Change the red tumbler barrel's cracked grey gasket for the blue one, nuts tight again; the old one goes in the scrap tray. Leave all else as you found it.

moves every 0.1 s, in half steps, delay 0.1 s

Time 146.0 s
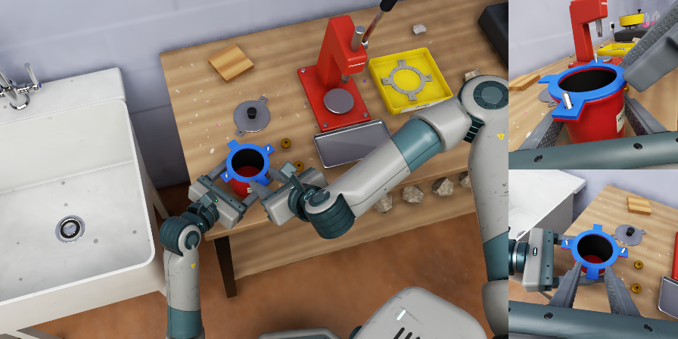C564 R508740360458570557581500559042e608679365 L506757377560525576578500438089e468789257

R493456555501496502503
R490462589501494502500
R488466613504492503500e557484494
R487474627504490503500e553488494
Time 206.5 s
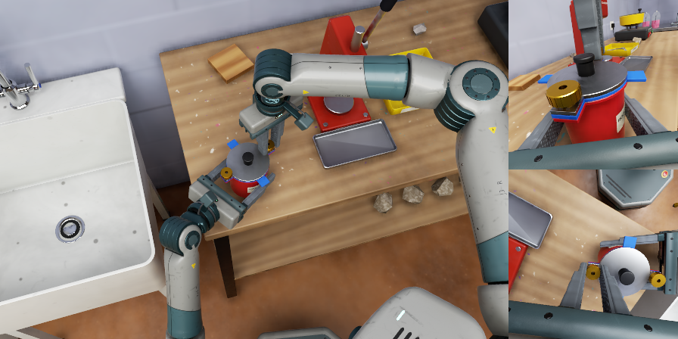C564 R513739379500600500414500450024e596666363 L506757377560526576578500438089e468790257

R504498498502642499500
R504498498502642499500
R504498498500642500500
R504498498500642500500e493478495
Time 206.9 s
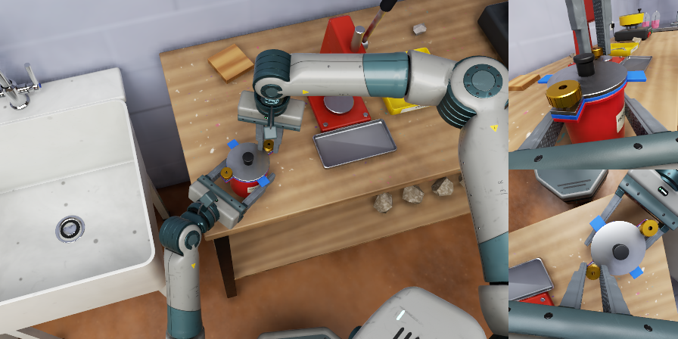C564 R513739379500600500405500530024e596663362 L506757377560526576578500438089e468789257

R504498498500642500500
R504498498500642500500
R505498497500642500500
R505498497500642500500
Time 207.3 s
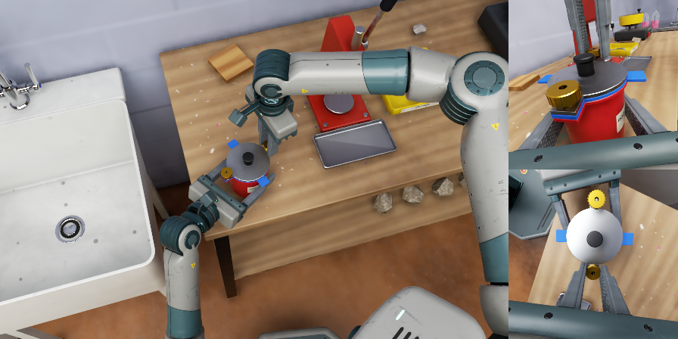C564 R512739379500600500459500591024e595659361 L506757377560526576578500438089e468789257

R505498497500642500500e491470491
R505498497500642500500
R505498496500642500500
R505498496500642500500
